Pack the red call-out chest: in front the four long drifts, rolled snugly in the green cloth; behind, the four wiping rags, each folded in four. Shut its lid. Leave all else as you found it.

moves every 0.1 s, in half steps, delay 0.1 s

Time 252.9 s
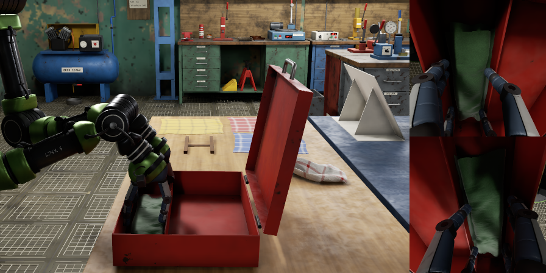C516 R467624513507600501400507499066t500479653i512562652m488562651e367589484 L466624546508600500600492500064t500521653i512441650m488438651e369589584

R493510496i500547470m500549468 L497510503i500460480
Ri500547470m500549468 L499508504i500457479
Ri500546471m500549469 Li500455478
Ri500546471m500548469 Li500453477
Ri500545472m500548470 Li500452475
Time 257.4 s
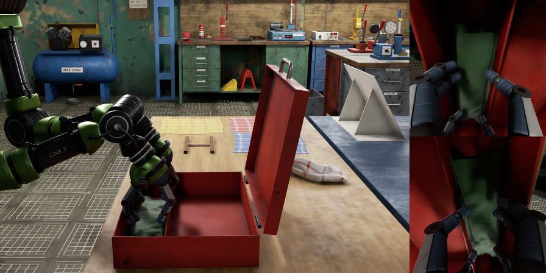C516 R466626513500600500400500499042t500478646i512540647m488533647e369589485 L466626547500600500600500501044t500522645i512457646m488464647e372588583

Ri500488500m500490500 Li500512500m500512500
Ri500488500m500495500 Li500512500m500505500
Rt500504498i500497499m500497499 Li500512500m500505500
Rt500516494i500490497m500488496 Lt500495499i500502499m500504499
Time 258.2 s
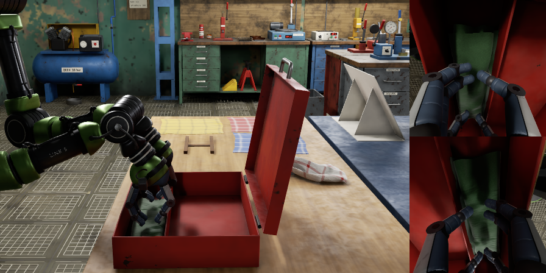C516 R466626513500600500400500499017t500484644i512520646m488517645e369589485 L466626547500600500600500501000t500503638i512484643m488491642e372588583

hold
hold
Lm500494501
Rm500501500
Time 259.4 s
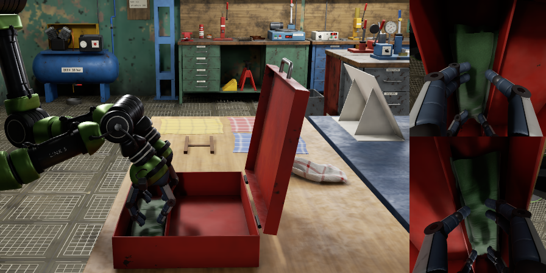C516 R466625513500600500400500499026t500478645i512521647m488521646e369589485 L466625547500600500600500501026t500522646i512479647m488479647e372588583

R498470500 L498470500
R500466502 L498466500t500499500
R500466500 L500466500
R504466501 L504466501
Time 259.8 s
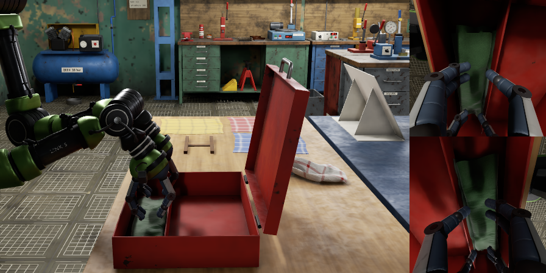C516 R466621513500600500400500499026t500478645i512521647m488521646e370589485 L466621547500600500600500501027t500523646i512479647m488479647e373588582

R508466500 L510466501
R512472501 L512472501
R512478501 L512478501
R508486500 L508486500
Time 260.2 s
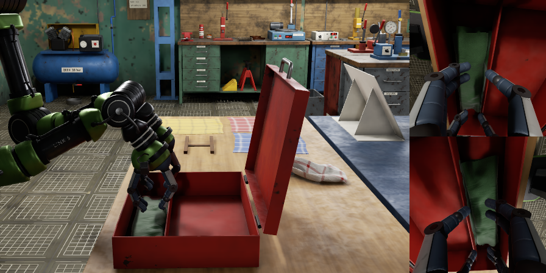C516 R468616513500600500400500499026t500478645i512521647m488521646e372588486 L468616547500600500600500501026t500522646i512479647m488479647e375588581

L502492500
hold
hold
hold
Rt500496500i500503500m500504500 Lt500503500i500497500m500497500
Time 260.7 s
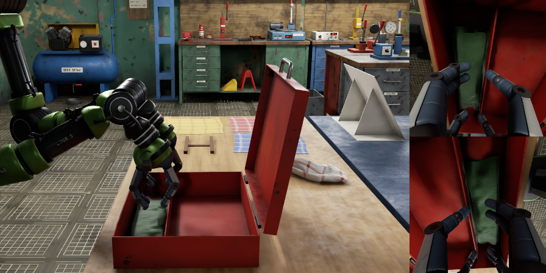C516 R469615513500600500400500499026t500478645i512521647m488521646e374588486 L469615547500600500600500501026t500522646i512479647m488479647e377587581

Rt500488500i500512500m500512500 Lt500512500i500488500m500489500
Rt500480500i500520500m500520500 Lt500520500i500480500m500481500
Rt500475500i500525500m500525500 Lt500525500i500475500m500475500
Rt500473500i500527500m500527500 Lt500527500i500473500m500472500
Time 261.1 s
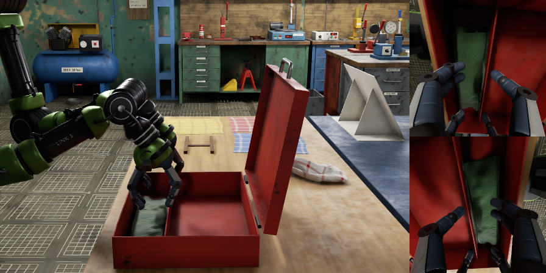C516 R469615513500600500400500499054t500464646i512534647m488535647e374588486 L469615547500600500600500501053t500536646i512466647m488466647e377587581

Rt500473500i500528500m500527500 Lt500527500i500472500m500472500
Rt500476500i500524500m500524500 Lt500524500i500472499m500476500
Ri500516500m500515500 Lt500514500i500481499m500484500
Rt500490499i500510499m500510499 Lt500510499m500490499
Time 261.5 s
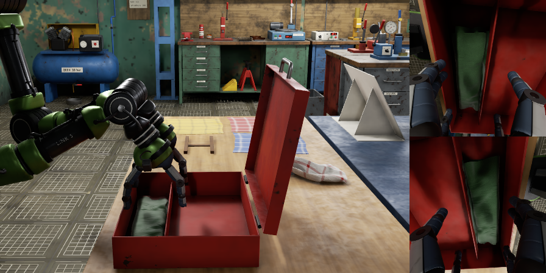C516 R469615513500600500400500499119t500431646i512567648m488567647e374588486 L469615547500600500600500501119t500569646i512431647m488433648e377587581

hold
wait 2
L500498500
hold
R500498500
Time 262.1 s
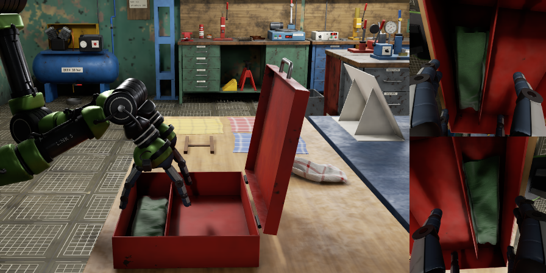C516 R469615513500600500400500499126t500424645i512573647m488573647e374588486 L469615547500600500600500501126t500575645i512426647m488427647e377587581

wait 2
L500500500
hold
R500500500
hold
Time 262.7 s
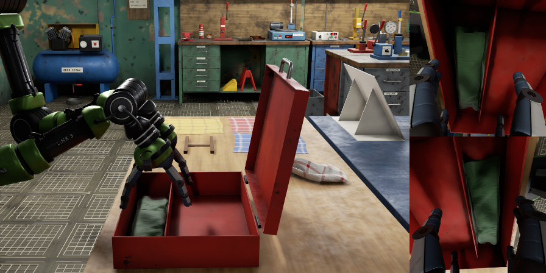C516 R469615513500600500400500499126t500424645i512573647m488573647e374588486 L469615547500600500600500501126t500575645i512426647m488427647e377587581

L500498500
hold
hold
R500498500
hold
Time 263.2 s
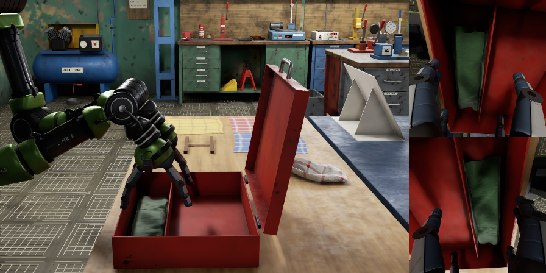C516 R469615513500600500400500499126t500424645i512573647m488573647e374588486 L469615547500600500600500501126t500575645i512426647m488427647e377587581

hold
L500498500
hold
hold
hold
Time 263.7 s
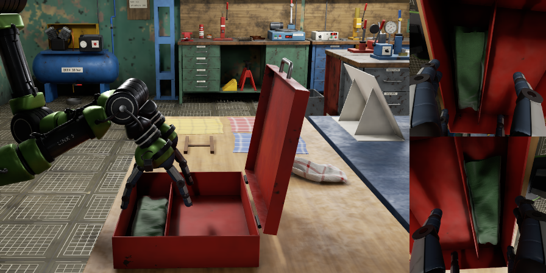C516 R470615513500600500400500499126t500424645i512573647m488573647e374588486 L469615547500600500600500501126t500575645i512426647m488427647e377587581

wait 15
R502500499 L500502498
R507504498500498500500 L503504497500498500500
R512508495 L505508495
R512512495 L507512496
R507514496 L505516497
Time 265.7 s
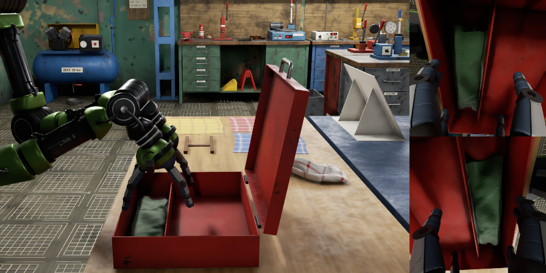C516 R471616512500600500400500498126t500424645i512573647m488573647e375587487 L470616546500600500600500501126t500575645i512426647m488427647e378587580

R502516499 L500518498
R498518500 L498518500
R498518500 L498520500
R498520500 L498522500
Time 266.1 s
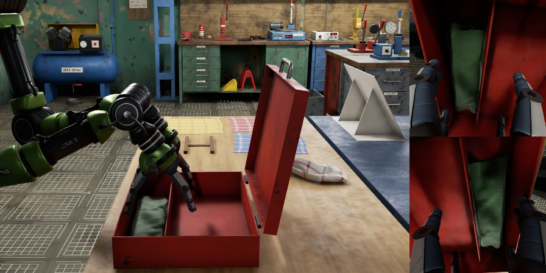C516 R472618512500600500400500498126t500424645i512573647m488573647e375587486 L471618546500600500600500502126t500575645i512426647m488427647e378587580

R498522500 L498522500
R498524500 L498524500
R498526500 L498524500
R498526500 L498526500
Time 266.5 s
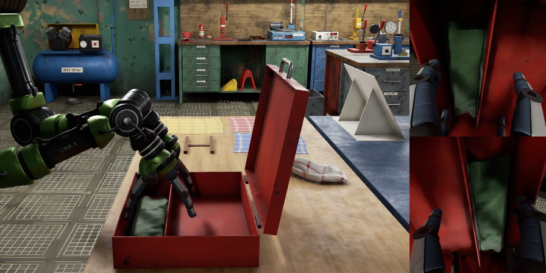C516 R472622512500600500400500498126t500424645i512573647m488573647e374588486 L471622546500600500600500502126t500575645i512426647m488427647e377587581

R498528501 L498528501
R498528501 L498530501
R498530501 L498530501
R498532500 L498532501
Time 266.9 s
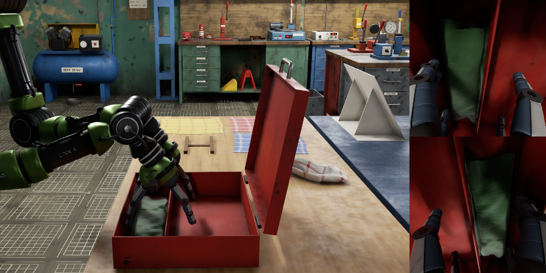C516 R472627512500600500400500498126t500424645i512573647m488573647e373588486 L471627546500600500600500502126t500575645i512426647m488427647e376587581

R498534500 L498532500
R498530500 L498530500
R498524500 L498522500
L498514500
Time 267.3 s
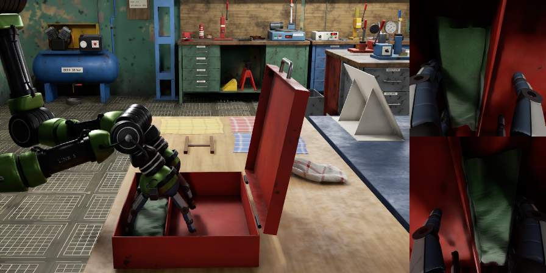C516 R472632512500600500400500498126t500424645i512574647m488574646e373588485 L471632546500600500600500502126t500575645i512426647m488426647e375588581

hold
Rm500499501
Li500501500
hold
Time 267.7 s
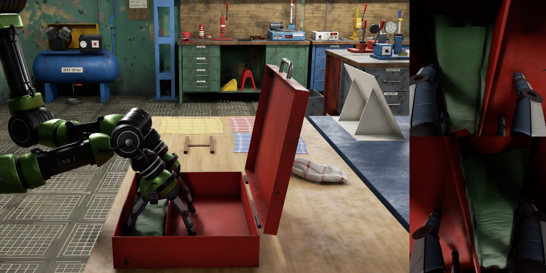C516 R472634512500600500400500498126t500424645i512574647m488575646e372588485 L471634546500600500600500502126t500575645i512425646m488425646e375588581

Rm500498501
Lm500502501
hold
R500500500m500497501 Li500502501
hold
hold
Lm500503501
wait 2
Rm500497501
Rt500509500i500491500m500490500 Lt500491500i500509500m500509500
R500502502t500513500i500488500m500487500 L500502500t500488500i500512500m500513500
Rt500512500i500488500m500488500 Lt500488500i500512500m500512500
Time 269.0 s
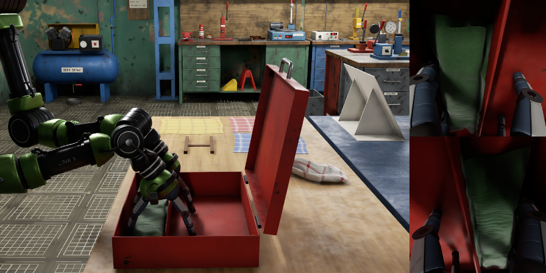C516 R472634512500600500400500498126t500426646i512572647m488573647e373588485 L471634546500600500600500502126t500573646i512428647m488428647e375588581

R498502501t500511500i500488500m500487500 L498502501t500489500i500511500m500512500
Rt500512500i500487500m500486501 L496500501t500489500i500512500m500513500
R496500499t500512500i500487500m500486501 Lt500489500i500513500m500513500
Rt500511500i500487501m500486501 Lt500489500i500513501m500513501
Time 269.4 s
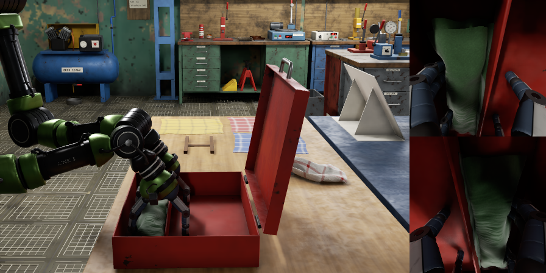C516 R471634512500600500400500498101t500442646i512560646m488560646e372588485 L470634546500600500600500502101t500558646i512440646m488441646e375588582

R496502499t500512500i500486501m500487501 L498500500t500489500i500513501m500514501
R496502499t500512500i500487500m500487500 L496500499t500488500i500513501m500513501
R496502499t500512500i500488500m500488500 L496502499t500489500i500512500m500512500
Rt500505500i500488500m500488500 L496502501t500490500i500512500m500512500
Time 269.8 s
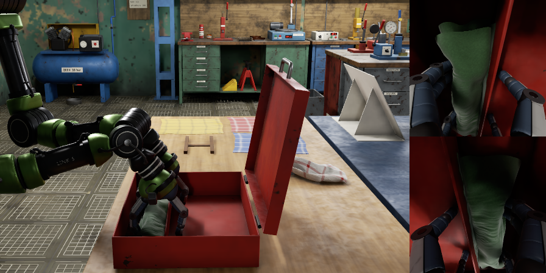C516 R471634512500600500400500498077t500455646i512550647m488550647e372588485 L470634546500600500600500502077t500545646i512451647m488452647e375588582

R496502499t500505500i500488500m500488500 Lt500495500i500512500m500512500
Rt500506499i500495500m500495500 L496502501t500499500i500501500m500501500
R496502499t500521496i500484499m500485499 Lt500486497i500511499m500511499
R498502500t500533489i500474495m500474495 L498504500t500472492i500521496m500522496
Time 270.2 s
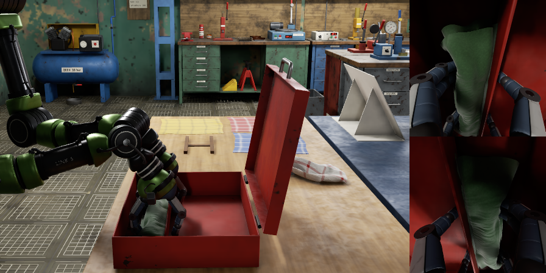C516 R470634512500600500400500498065t500462645i512543647m488544647e371588485 L469634546500600500600500502063t500538646i512458647m488458647e374588582

R498502500t500533487i500469494m500469494 L496502499t500464486i500530493m500531493
R494502500t500528490 L494502500t500470489i500525494m500527494
Rt500490503i500507502m500506502 Lt500477493i500519497m500518497
R484498500t500486504i500511503m500510503 L484498500t500513503i500487504m500489503
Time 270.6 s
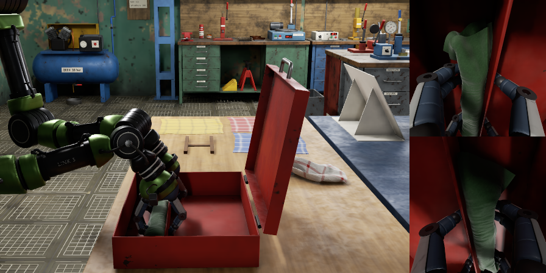C516 R472634512499600500400499498033t500476642i512525644m488527644e372588485 L471634546500600500600500502031t500525643i512477643m488475644e374588582

Rt500485503i500513503m500511503 L484498500t500515503i500484504m500486504
Rt500488502i500509502m500508502 Lt500515502i500482503m500484503
Ri500506501 Lt500509501i500489501m500489501
R500504500t500502499 Lt500500501i500493500
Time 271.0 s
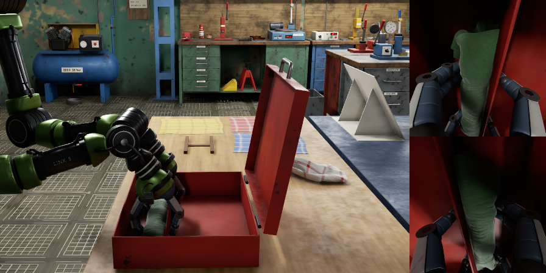C516 R469634512500600500400500498057t500461646i512535647m488535647e370588485 L468634546500600500600500502055t500538646i512466647m488465647e373588582

Rt500505499i500504500m500504500 Lt500496500
Lt500495499i500497500m500496500
Ri500502500m500502500 Lt500495499i500499500m500498500
R498498500i500501500m500501500 L498498500i500501500m500499500
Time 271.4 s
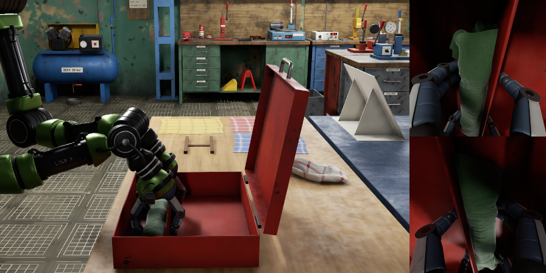C516 R470634512500600500400500498057t500463646i512538647m488537647e371588485 L469634546500600500600500502060t500538646i512461647m488461647e374588582

Rt500501500i500501500 Lt500499500m500500501
Ri500499500m500501500 Li500501500
Rm500499500 Li500503500m500501500
Ri500498500m500498500 Lm500502500
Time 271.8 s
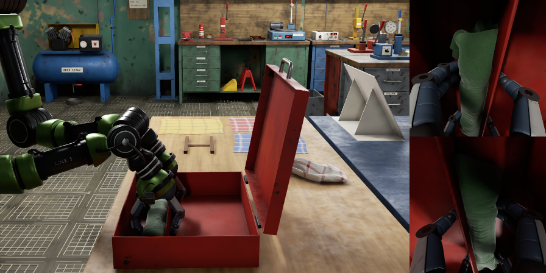C516 R470634512500600500400500498056t500464646i512538647m488537647e371588485 L469634546500600500600500502057t500535645i512462647m488461647e374588582

Rt500497500i500501500m500501500 Lt500504500i500499500m500500499
Rt500489500i500509500m500509500 Lt500512500i500490500m500492499
Lt500511500
Li500493500
Lm500497500
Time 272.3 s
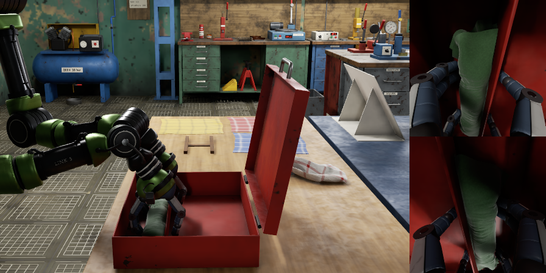C516 R470634512500600500400500498069t500456646i512543647m488543647e371588485 L469634546500600500600500502070t500544646i512457647m488457647e374588582

hold
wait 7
R498492501 L498492501
R498482501 L498482501
R498474501 L498474501
